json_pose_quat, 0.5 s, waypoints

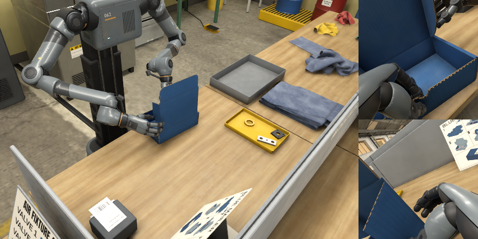R 554 -142 951, 3 93 -37, 100 -4 -2, 49, tips 15 14 123, 26 79 125, 6 79 124, -15 79 121. L 431 5 876, -9 -24 -97, -98 18 5, 0, tips 17 -40 123, 24 -54 124, 6 -53 124, -13 -51 121. Base. Camera 1296 -775 1804, -52 55 -65, 69 72 5
{"right": {"position": [0.554, -0.142, 0.951], "rotation": [0.395, -0.602, -0.569, -0.398], "gripper": 0.049, "thumb": [0.015, 0.014, 0.123], "index": [0.026, 0.079, 0.125], "middle": [0.006, 0.079, 0.124], "ring": [-0.015, 0.079, 0.121]}, "left": {"position": [0.431, 0.005, 0.876], "rotation": [0.111, 0.637, -0.760, 0.062], "gripper": 0.000, "thumb": [0.017, -0.040, 0.123], "index": [0.024, -0.054, 0.124], "middle": [0.006, -0.053, 0.124], "ring": [-0.013, -0.051, 0.121]}, "base": [0.000, 0.000, 0.000]}

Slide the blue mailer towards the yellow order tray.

{"right": {"position": [0.563, -0.120, 0.961], "rotation": [0.384, -0.610, -0.560, -0.409], "gripper": 0.051, "thumb": [0.017, 0.012, 0.124], "ring": [-0.016, 0.079, 0.121]}, "left": {"position": [0.429, 0.005, 0.868], "rotation": [0.115, 0.639, -0.759, 0.058], "thumb": [0.021, -0.069, 0.109], "index": [0.023, -0.040, 0.117], "middle": [0.006, -0.045, 0.120], "ring": [-0.013, -0.046, 0.119]}}
